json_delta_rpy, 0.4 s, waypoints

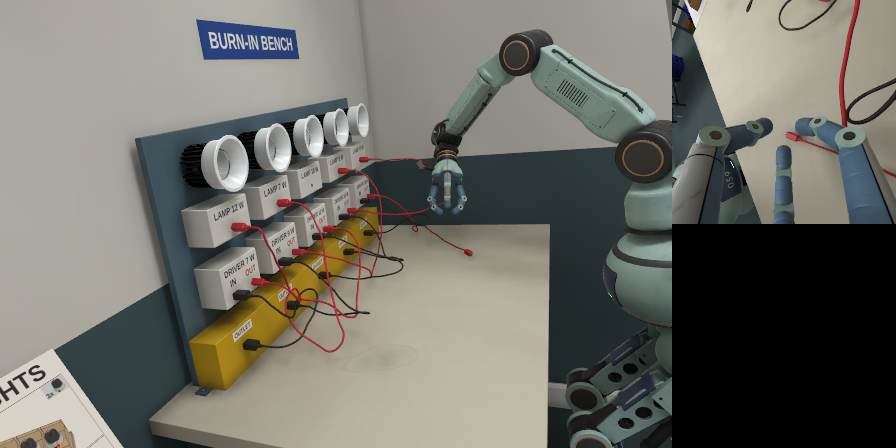R 442 -83 931, -8 70 -71, 19 -69 -70, 29, tips 0 -22 146, 19 11 146, -20 11 146. Base. Camera 174 1262 1298, 40 -88 -27, -92 -38 -13

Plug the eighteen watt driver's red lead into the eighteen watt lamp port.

{"arm": {"position": {"x": -26.7, "y": -15.3, "z": -70.9}, "rotation": {"roll": 0.2, "pitch": 4.2, "yaw": 25.0}, "thumb": {"thumb_x": 0.0, "thumb_y": -0.1, "thumb_z": 0.0}, "index": {"index_x": 0.8, "index_y": 0.1, "index_z": -0.2}, "middle": {"middle_x": -0.1, "middle_y": 0.0, "middle_z": 0.0}}}
